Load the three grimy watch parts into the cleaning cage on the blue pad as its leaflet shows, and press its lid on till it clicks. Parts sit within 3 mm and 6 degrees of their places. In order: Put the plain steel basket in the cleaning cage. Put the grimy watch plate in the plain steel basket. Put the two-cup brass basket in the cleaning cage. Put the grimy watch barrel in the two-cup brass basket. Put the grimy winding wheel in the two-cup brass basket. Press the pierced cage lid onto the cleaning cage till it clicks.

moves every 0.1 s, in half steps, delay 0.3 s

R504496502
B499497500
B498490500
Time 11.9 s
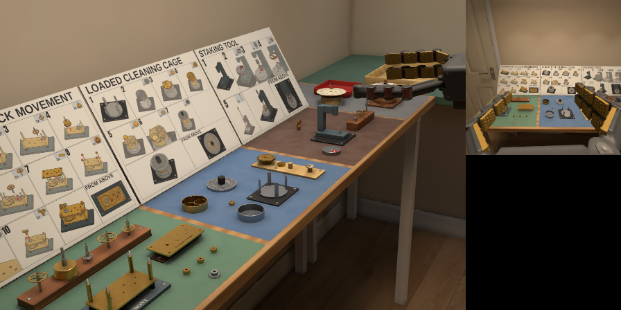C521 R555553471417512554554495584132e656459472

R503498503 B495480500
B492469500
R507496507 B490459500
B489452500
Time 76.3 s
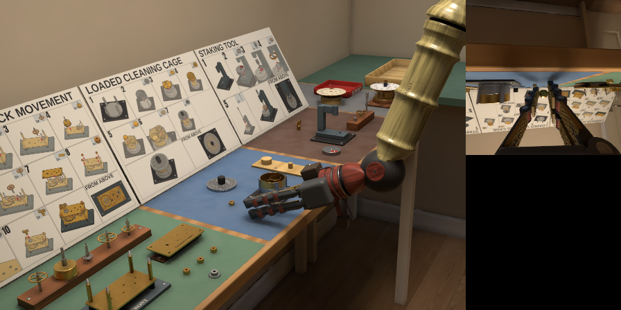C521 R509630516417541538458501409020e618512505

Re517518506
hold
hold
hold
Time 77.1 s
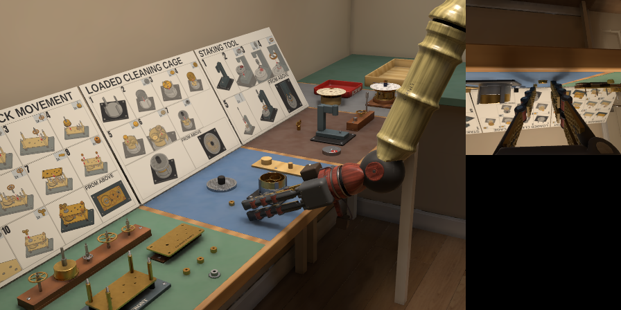C521 R509630516417541539457501410034e620513505

R503460503515488481500
R506466503528480466500
R506470503539472457500
R503470503542468451500
R504476504540462452500
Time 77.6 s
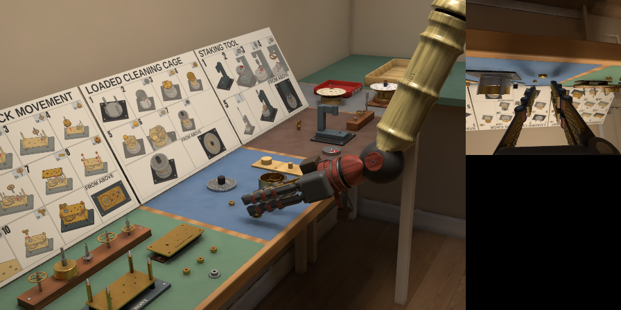C521 R509626516418544538461507408034e621508506

R503480503538458452500
R504486504535454452500
R501484504535454452500
R504486504535456455500
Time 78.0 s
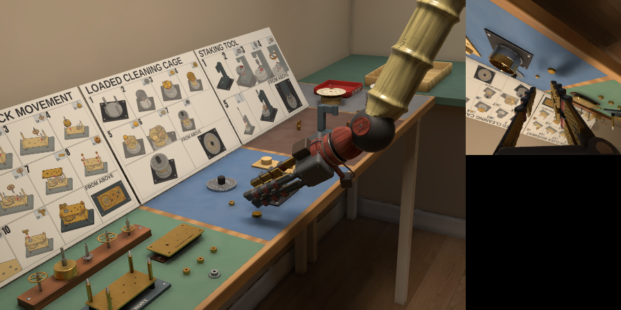C521 R510621517426558535489541409034e621496508

R504486502533456456500
R501490501529456460500
R500492503524456461500
R501494504521458464500
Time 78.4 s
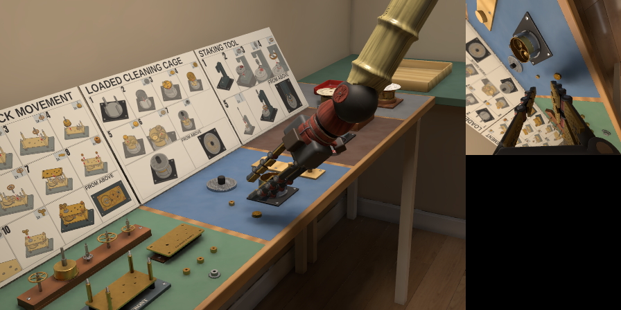C521 R510619517437572529532558425034e616486510

R501494501518456470500
R503498500513456472500
R503498503511456474500
R501498504511458474500
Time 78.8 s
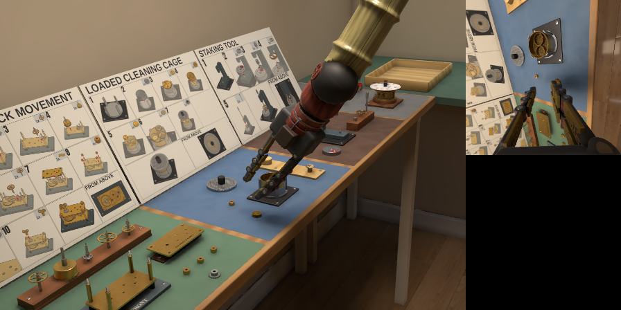C521 R510617517450582526567556451034e610479511

R501500501511458474500
R500498500510456472500
R501498501511452471500
R501500501510446469500
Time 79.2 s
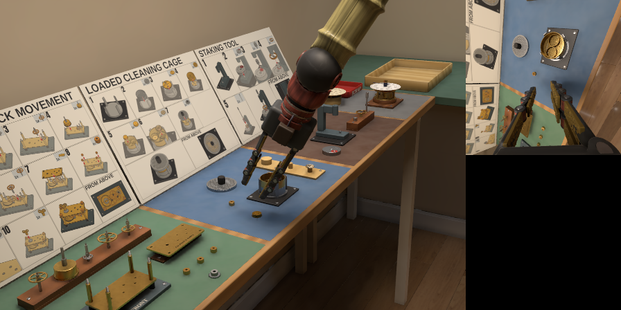C521 R510618518459589520587545479034e607477514

R501506499507440469500
R499510499503434470500
R499514499498430472500
R500518500494430473500
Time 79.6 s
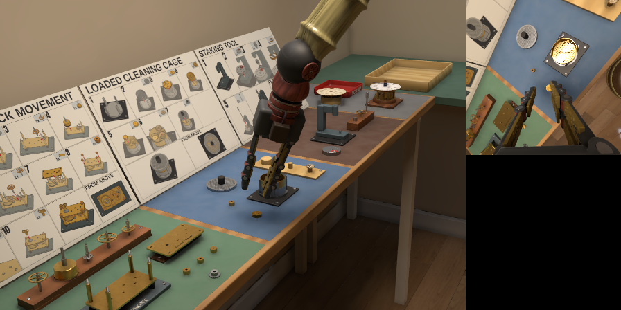C521 R509618518472595516596527511034e604479516

R500518500493432474500
R500516500493438477500
R501512499495452483500
R503506500498470489500
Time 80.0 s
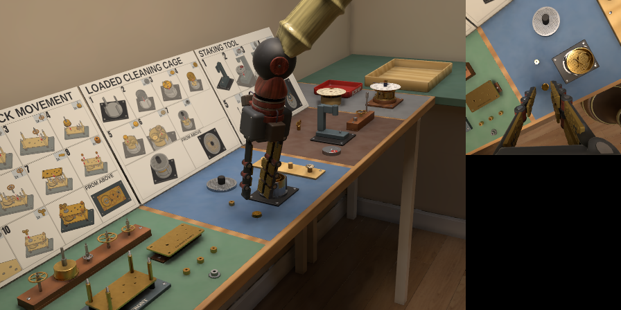C521 R508621517487599506584508554034e598485519

R504502502500484494500
R501498501499492499500
hold
R503496503500498500500
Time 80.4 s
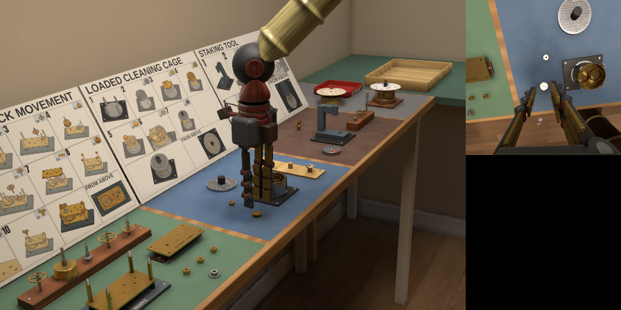C521 R508625517499600500562501579034e593492521

hold
R503496500
hold
hold
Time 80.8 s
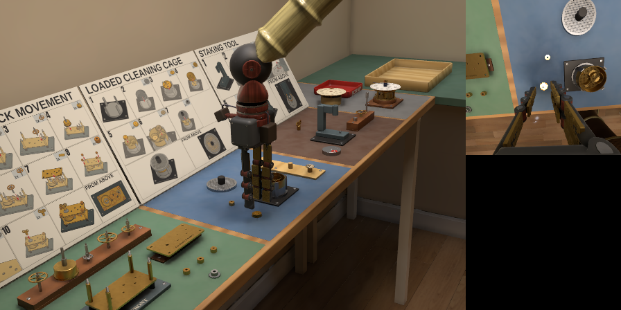C521 R508625517500600499558500581034e593493521

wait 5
R504514502
R504528502500502500500
R506534500
R503522500
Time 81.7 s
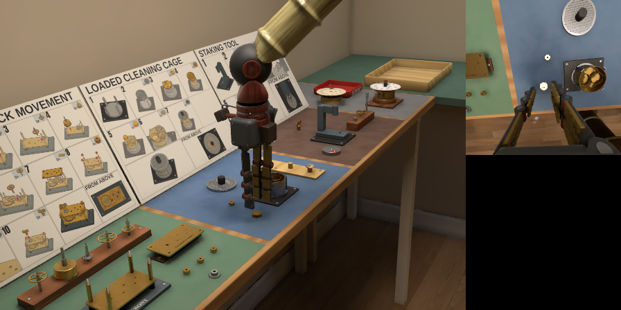C521 R508625517500600500558500581034e593493521

R503512500
R504506502
hold
hold
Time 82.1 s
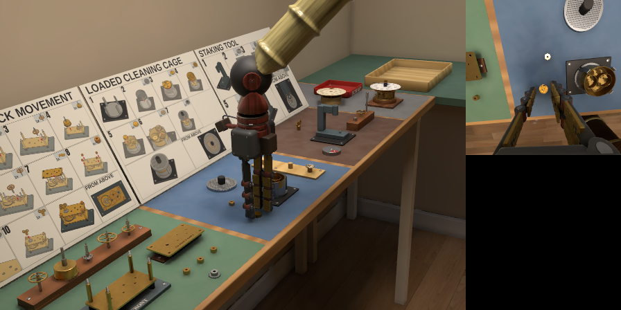C521 R508631517500600500559500581034e591496521

hold
R503500500500500500490
R503500500500500500490
R503500500500500500490
hold
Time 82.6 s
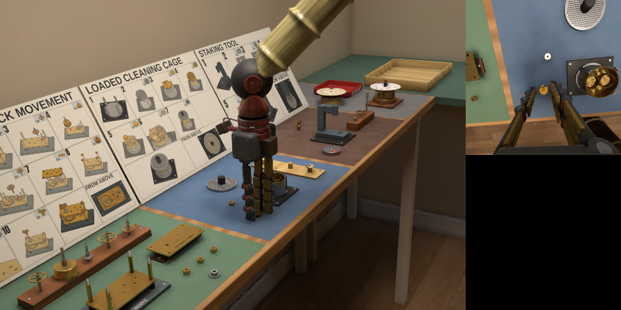C521 R508632517500600500559500581034e590497521

R504498502500500500487
hold
hold
hold
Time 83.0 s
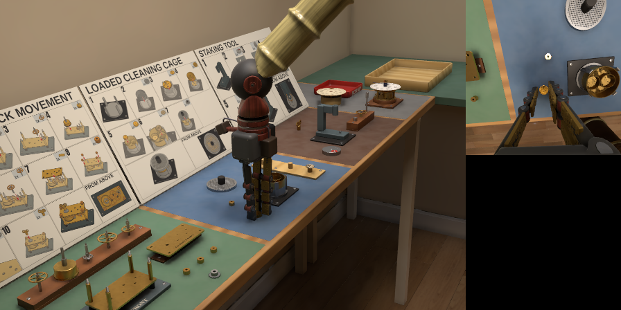C521 R508632516500600500559500581025e590497521

R504498502500500500490
R503498503500500500496
hold
R501498501500500500496
hold
